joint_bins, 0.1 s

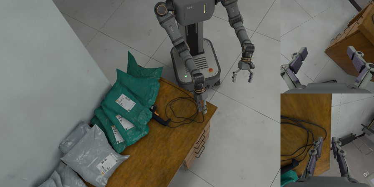R joints 45 -15 69 -16 -81 59, 727 -109 847, 55 -3 -83, 68 60 43, 26. L joints 0 16 112 32 -64 -169, 568 199 771, 69 -32 -65, -7 -92 38, 106. Torso joints 595. Camera 1329 -263 2492, -44 -12 -89, 15 97 -21

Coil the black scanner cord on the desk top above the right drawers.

130 129 119 126 135 123 62 128 128 128 128 128 128 255 128
